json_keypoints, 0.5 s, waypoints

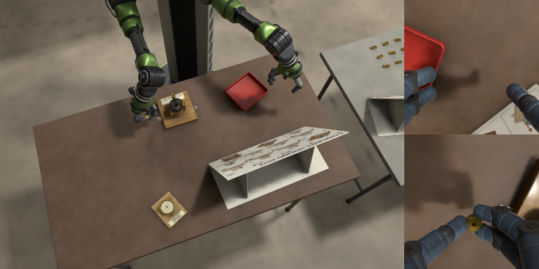R 490 12 58, 0 0 -100, -85 53 0, 6, tips 0 -12 145, 12 11 147, -12 10 147. L 246 517 139, 0 0 -100, 25 97 0, 75, tips 0 47 145, 12 -45 147, -12 -45 147. Base. Camera 1039 414 1341, -38 -12 -92, -27 96 -1
{"right": {"points": [490.5, 11.8, 178.2, 501.1, 5.4, 58.2, 479.4, 18.9, 58.3], "thumb": [0.0, -12.2, 144.9], "index": [11.5, 10.5, 146.7], "middle": [-11.5, 10.3, 146.8]}, "left": {"points": [245.7, 516.8, 259.3, 257.6, 562.5, 139.3, 234.0, 470.8, 139.3], "thumb": [0.0, 46.5, 145.4], "index": [11.5, -45.3, 146.6], "middle": [-11.5, -45.3, 146.6]}, "base": [0.0, 0.0, 0.000]}

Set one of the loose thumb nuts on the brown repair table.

{"right": {"points": [490.5, 11.7, 137.1, 498.4, 6.3, 17.1, 481.9, 17.5, 17.1], "thumb": [0.0, -6.1, 142.3], "index": [11.5, 3.8, 144.3], "middle": [-11.5, 5.1, 144.3]}, "left": {"points": [245.7, 516.6, 259.3, 257.6, 562.3, 139.3, 234.0, 470.6, 139.4], "thumb": [0.0, 46.8, 145.4], "index": [11.5, -45.4, 147.0], "middle": [-11.5, -45.4, 147.0]}, "base": [0.1, 0.1, 0.000]}
